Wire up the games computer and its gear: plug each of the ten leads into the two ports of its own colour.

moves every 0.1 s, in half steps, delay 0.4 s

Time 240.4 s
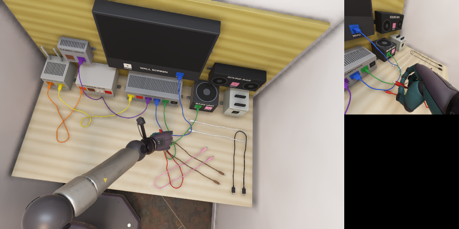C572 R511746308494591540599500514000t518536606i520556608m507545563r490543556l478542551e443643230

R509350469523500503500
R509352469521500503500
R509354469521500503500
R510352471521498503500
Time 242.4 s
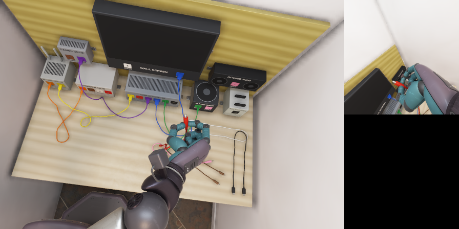C572 R519627287488551585599500514000t518536606i520556608m507545563r490543556l478542551e427632194

R505418485515500503500t502514492i501487491
R504446489t502516491i501485490
Rt502517489i502484489
R501488496t503518489i503483489
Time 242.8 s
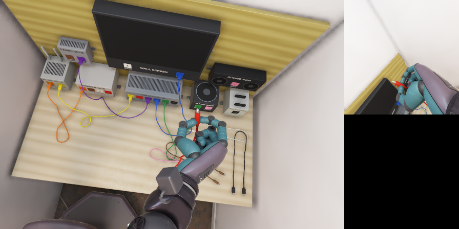C572 R521604282487541590599500515000t518536606i520556608m507545563r490543556l478542551e435633194

Rt502518489
hold
hold
hold
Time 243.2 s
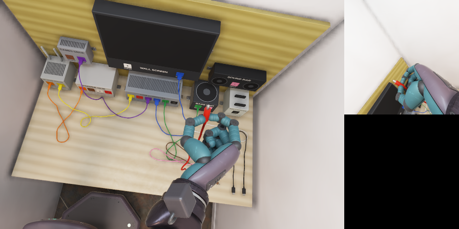C572 R522593280486535593599500515000t519537606i519556608m507545563r490543556l478542551e441634195

hold
hold
hold
hold
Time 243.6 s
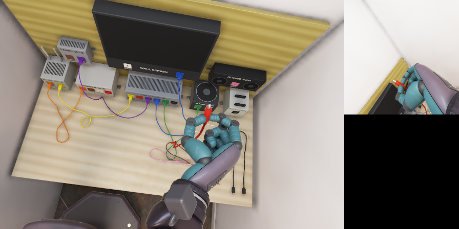C572 R522593280486535593599500515000t519537606i519556608m507545563r490543556l478542551e442634195

hold
hold
hold
hold
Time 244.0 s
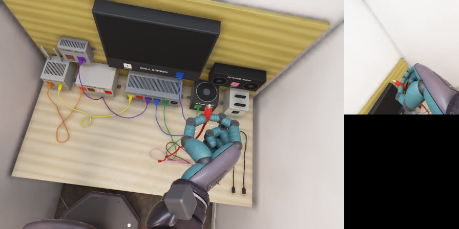C572 R522593280486535593599500515000t519537606i519556608m507545563r490543556l478542551e441634195

hold
hold
hold
hold
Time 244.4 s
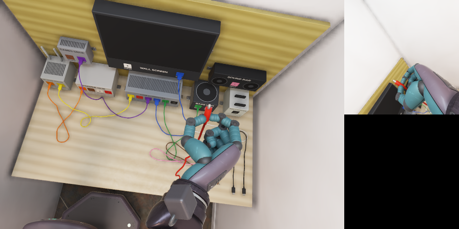C572 R522593280486535593599500515000t519537606i519556608m507545563r490543556l478542551e441634195

hold
hold
hold
hold
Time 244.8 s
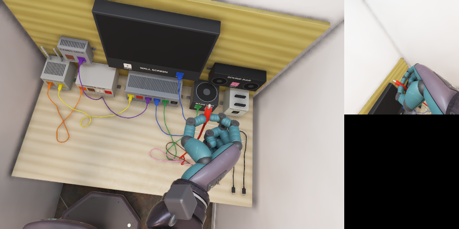C572 R522593280486535593599500515000t519537606i519556608m507545563r490543556l478542551e441634195

hold
hold
hold
hold
